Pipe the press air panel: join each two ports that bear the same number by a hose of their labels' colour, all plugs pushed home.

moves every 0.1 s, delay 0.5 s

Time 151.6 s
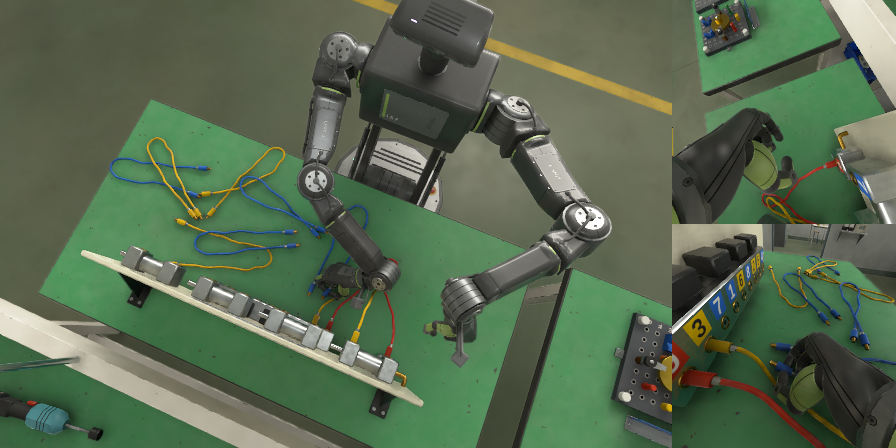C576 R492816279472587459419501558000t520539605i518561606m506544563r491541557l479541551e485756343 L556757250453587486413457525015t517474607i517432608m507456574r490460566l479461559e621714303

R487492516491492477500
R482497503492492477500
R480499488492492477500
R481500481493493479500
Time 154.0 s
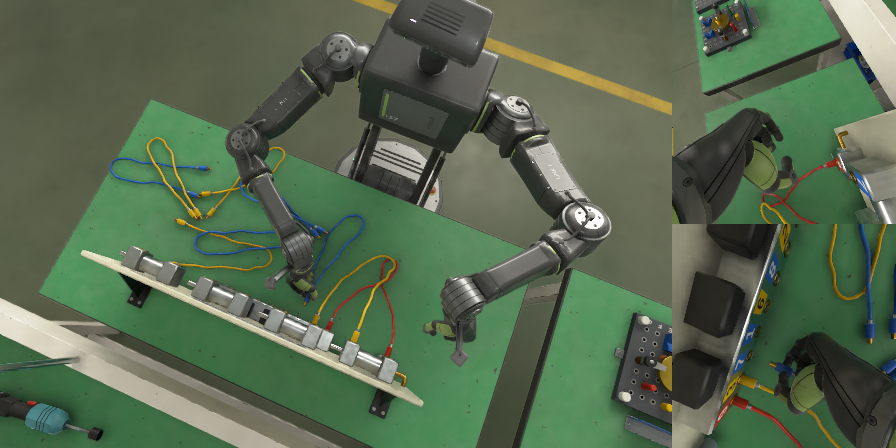C576 R481804272551559438441577525000t519539605i519561607m506545563r490543556l478542551e445756365 L556757251453587486413457525015t517474607i517432608m507456574r490460566l479461559e622714303

hold
hold
hold
hold
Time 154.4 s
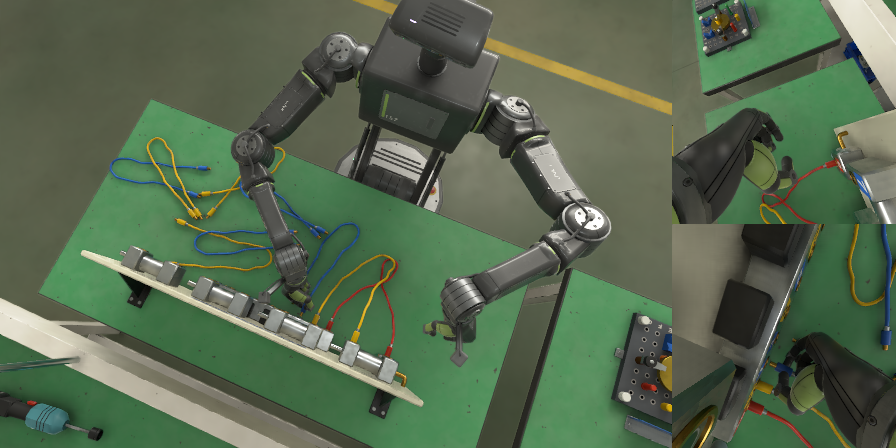C576 R478804266553559439442578525000t519539605i519561607m506545563r490543556l478542551e448755362 L556757250453587486413457525015t517474607i517432608m507456574r490460566l479461559e622714303

hold
R497497497501501499500
R495496494502502499500
R495496491502502499500
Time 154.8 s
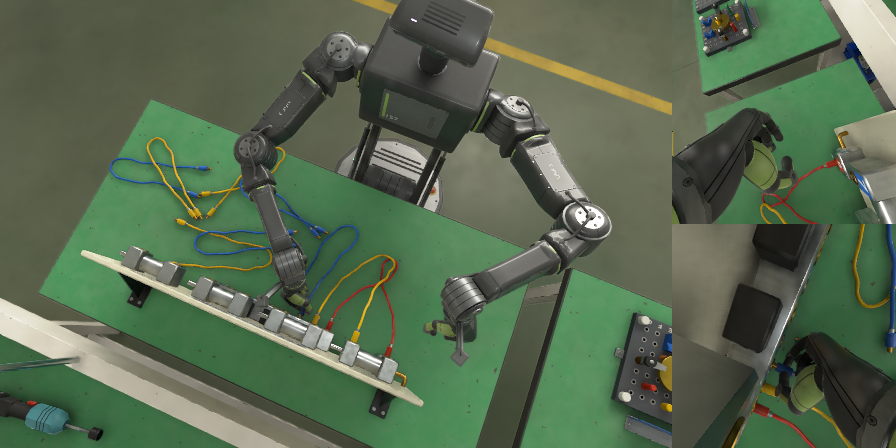C576 R478804265553559439442578525000t518539605i519561607m506545563r490543556l478542551e449755361 L556757251453587486413457525015t517474607i517432608m507456574r490460566l479461559e622714303

R495497490502502499500
R494496489501503499500
R494496488501503499500
R494496488
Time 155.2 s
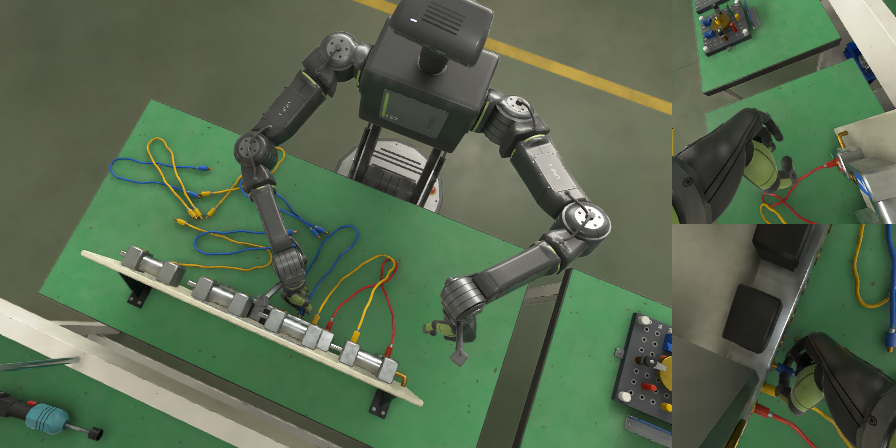C576 R477804264553560440443578527000t517539605i519561607m506545563r490543556l478542551e450755360 L556757251453587486413457525015t517474607i517432608m507456574r490460566l479461559e621714303

R495497490500501500500
hold
hold
hold
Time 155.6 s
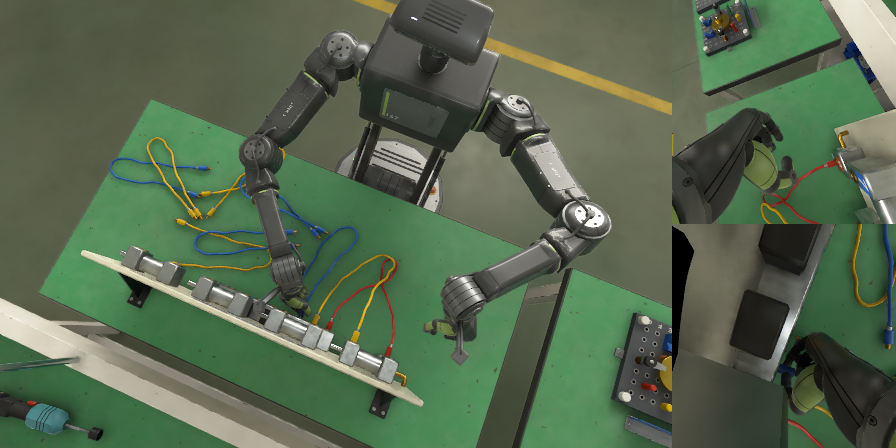C576 R477804263552561440445578532000t514540604i519561607m506545563r490543556l478542551e453754357 L556757251453587486413457525015t517474607i517432608m507456574r490460566l479461559e621714303

R498497497497497501500
R500498502494495502500
R501498504494495502500
R502498505496497502500
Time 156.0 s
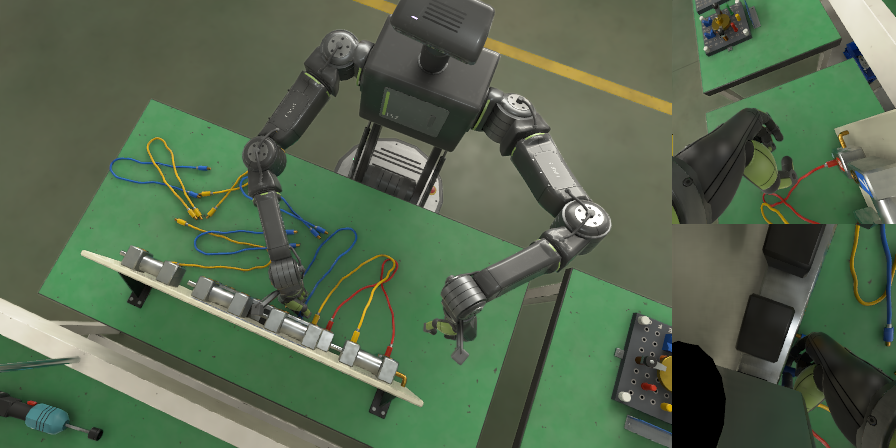C576 R476804262551562440446577534000t513540604i518561607m506545563r490543556l478542551e454754356 L556757251453587486413457525015t517474607i517432608m507456574r490460566l479461559e621714303

R502498505498498501500
hold
hold
hold
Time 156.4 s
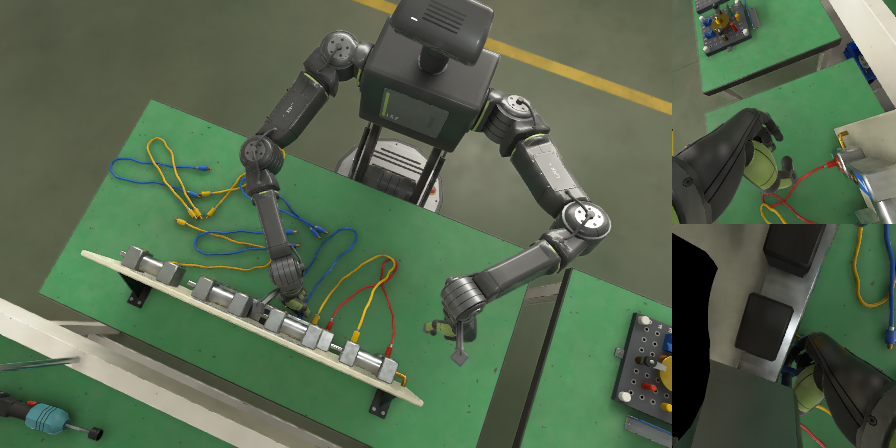C576 R476804262552560439444578528000t515540605i519561607m506545563r490543556l478542551e450754359 L556757250453587486413457525015t517474607i517432608m507456574r490460566l479461559e621714303

R501498502t503516489i503483490
R500499501t501506497i501493497
Rt500499500i500501500
R500499502t500497500i500503500
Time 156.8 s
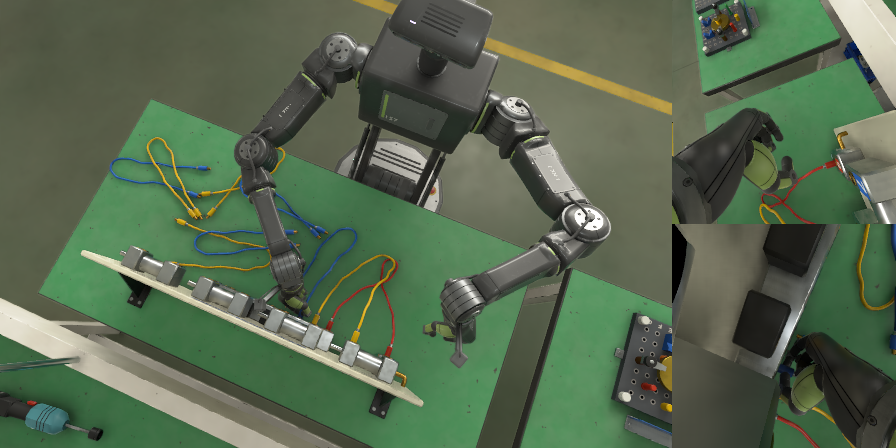C576 R477804263553559439442578525000t516539605i519561607m506545563r490543556l478542551e449755360 L556757250453587486413457525015t517474607i517432608m507456574r490460566l479461559e622714303

R501498507t500495502i500505500
R500495515501500500500t500490501i499507500m500499505r500498504l500498504
R495485529502500500500t501490501m500499506l500499503
R488476541503500500500t501494500i499501500m500500506r500498507l501498506
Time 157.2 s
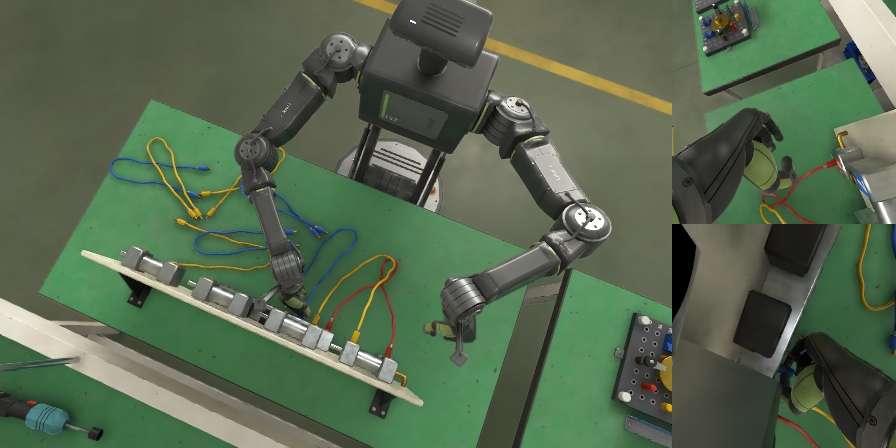C576 R477804263553559439442578525000t516538605i518561607m506545563r490543556l478542551e450755360 L556757251453587486413457525015t517474607i517432608m507456574r490460566l479461559e622714303

R477480547501500500500m500500506l500499503
R470488545498500500500i500498500m500500505r500500504l500500503
R474495534r500500502l500500502
R483497520499500499500m500500502r500500502
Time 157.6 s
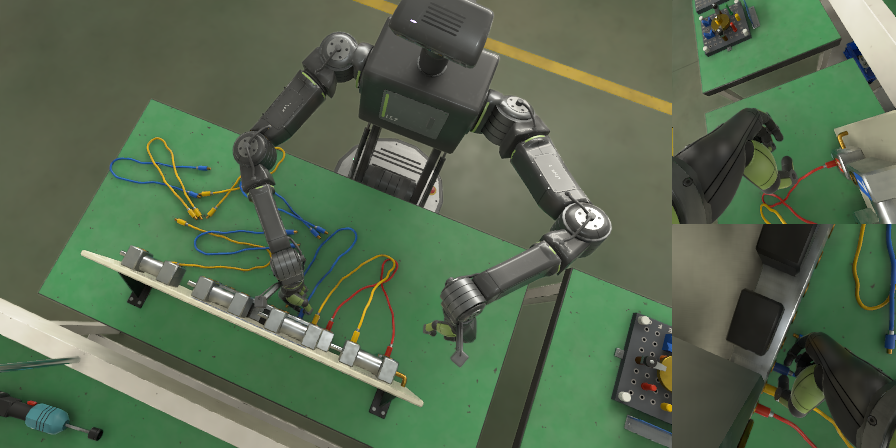C576 R477802267553560440442577525011t516531607i518568608m506544565r490542558l478541553e445754365 L556757250453587486413457525015t517474607i517432608m507456574r490460566l479461559e622714303

R493499509r500500502
Rl501500501
hold
hold
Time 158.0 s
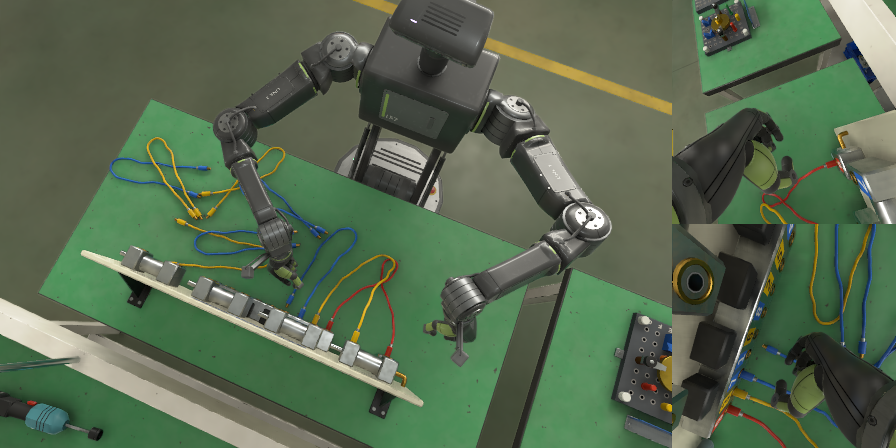C576 R466795286552560439442577526014t517527607i517568607m506544573r490540564l478540557e432751381 L556757251453587486413457525015t517474607i517432608m507456574r490460566l479461559e622714303

Rl500500501
hold
B500496500
B501486500
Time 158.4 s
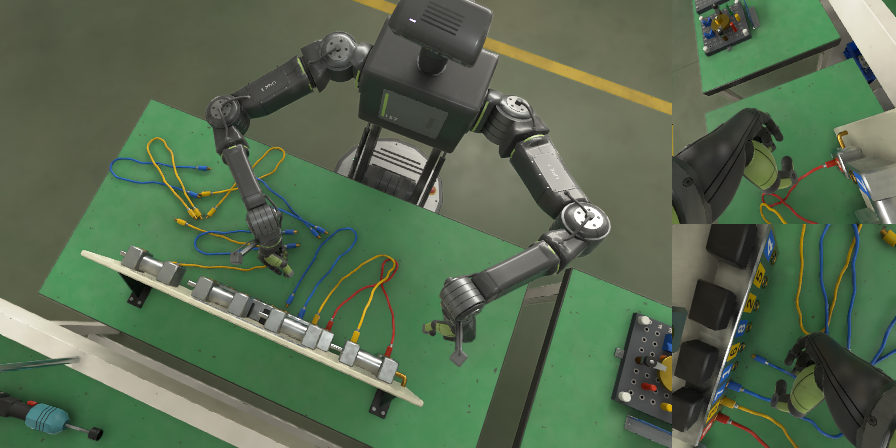C576 R464795289553559439443578525014t517527607i517568608m506544574r490540566l479539559e431752384 L556757250453587486413457525015t517474607i517432608m507456574r490460566l479461559e622714303

B503471500
B504459500
B504451500
B504450499
B503456500
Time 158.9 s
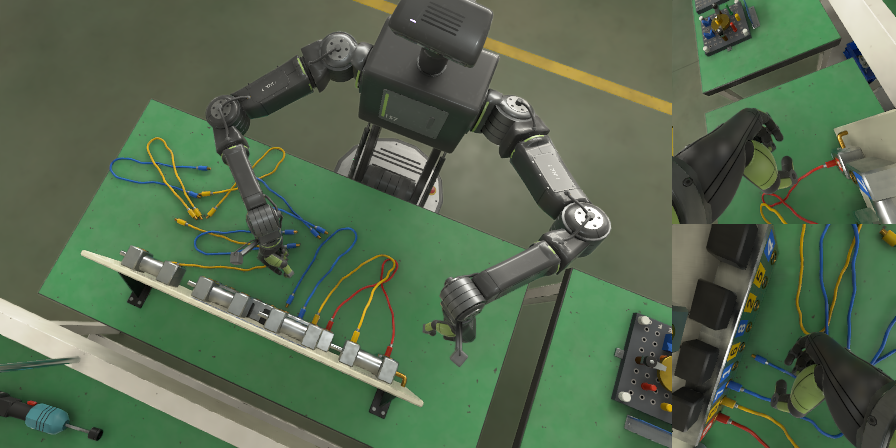C576 R463795289553559439442578525014t517527607i517568608m506544574r490540566l479539560e429752385 L556757251453587486413457525015t517474607i517432608m507456574r490460566l479461559e619714304

B502467500
B502481500
hold
hold
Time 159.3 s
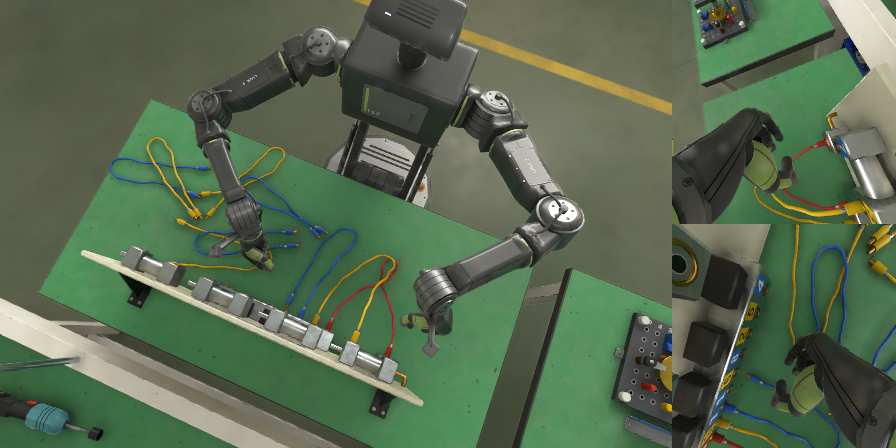C576 R444796295553559439443578525014t517527607i517568608m506544574r490540566l479539560e410752391 L537757257453587486413457525015t517474607i517432608m507456574r490460566l479461559e600714310

hold
R498499502
hold
hold
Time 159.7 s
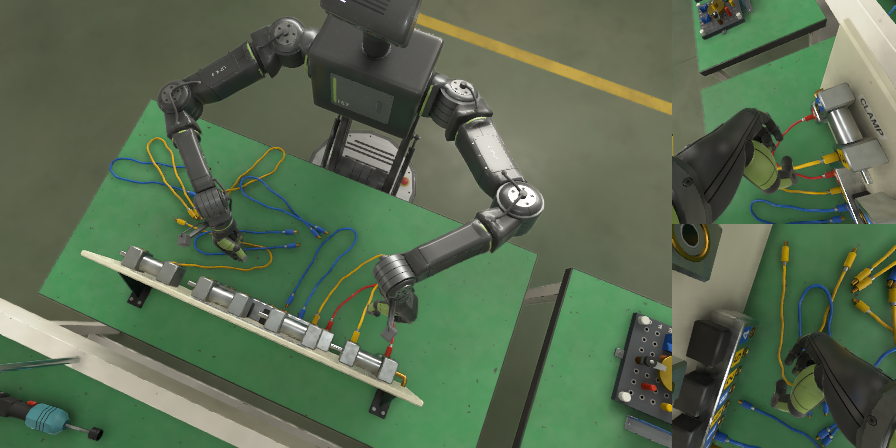C576 R432795299553559439443578525014t517527607i517568608m506544574r490540566l479539560e401751393 L525757261453587486413457525015t517474607i517432608m507456574r490460566l479461559e592714313

hold
hold
hold
R495499503 L493497504
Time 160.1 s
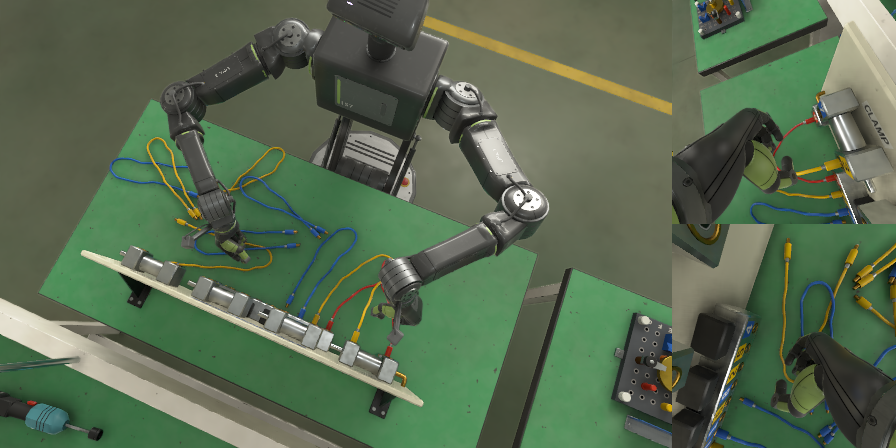C576 R434795298553559439442578525014t517527607i517568608m506544574r490540566l479539560e401752394 L527757260453587486413457525015t517474607i517432608m507456574r490460566l479461559e592714313

R486499507 L482496508499500499500
R475499512 L468499513497500497500
R469499514 L459504517495501496500
R473499512 L454512519494501495500
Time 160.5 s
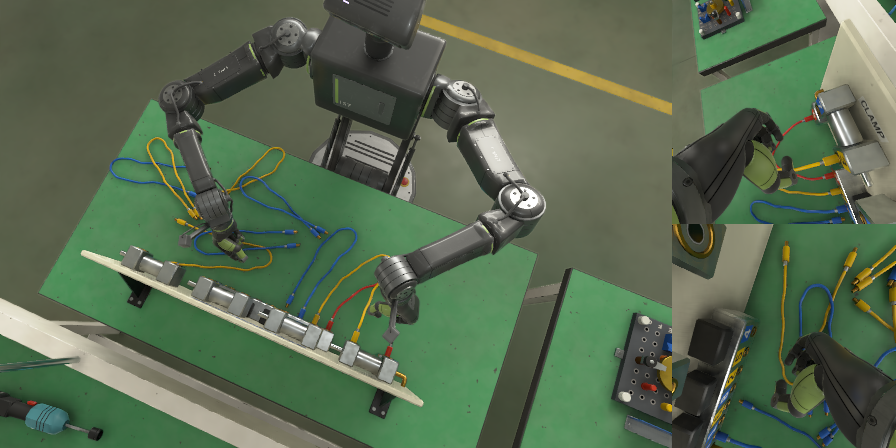C576 R433795299553559439443578525014t517527607i517568608m506544574r490540566l479539560e401752394 L526757260453587486413457525015t517474607i517432608m507456574r490460566l479461559e591714313

R484499508 L453519519494500494500
R493499504 L455525518494500494500
L458529517493501494500
L460532517492501493500
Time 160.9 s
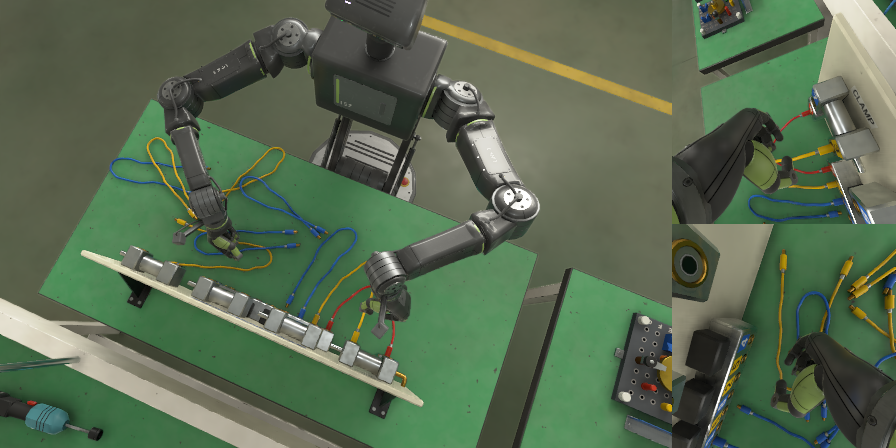C576 R426795302553559439443578525014t517527607i517568608m506544574r490540566l479539560e398751400 L516757264455588484412460526015t517474607i517432608m507456574r490460566l479461559e582712311

L461534517491501493500
L463536515490501492500
L465539514489501492500
L470543512489501491500e453538516
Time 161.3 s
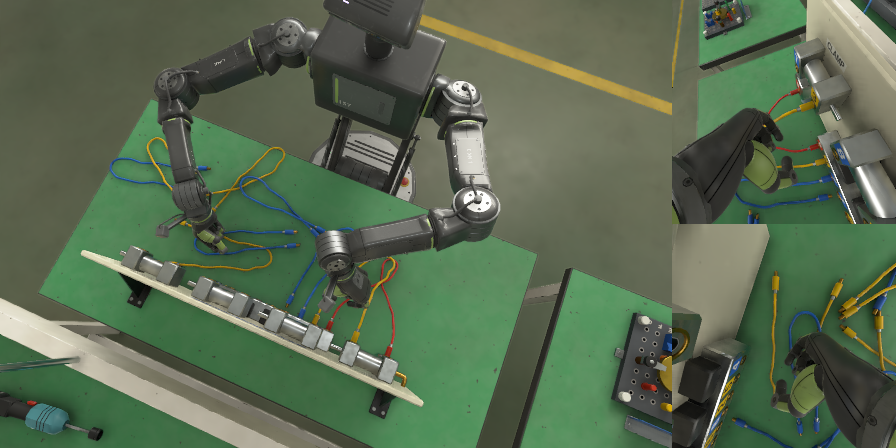C576 R419795305553559439443578525014t517527607i517568608m506544574r490540566l479539560e397751403 L496767271463590476409471530015t517474607i517432608m507456574r490460566l479461559e561715311

L476546510489500491500e459551517
Re500500499 L484547508493500495500e473554514
L491543506e486549510
L497533503e494539507
